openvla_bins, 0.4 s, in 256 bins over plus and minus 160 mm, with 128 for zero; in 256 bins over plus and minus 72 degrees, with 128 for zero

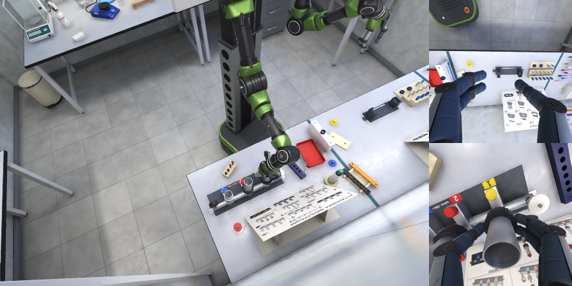R 257 168 1139, 13 48 87, 98 -18 -5, 48, tips 0 -34 145, 12 31 147, -12 32 147. L 759 -484 1128, 27 56 79, 91 -42 -2, 48, tips 0 33 145, 12 -32 147, -12 -32 146. Base. Camera 1218, -10 -48 -87

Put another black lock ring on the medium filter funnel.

128 128 128 137 167 199 67 128 128 128 128 128 128 128 128 128 128 128 128 128 128 128 98 128 128 128 128 128 128 128 128 128 128 128 128
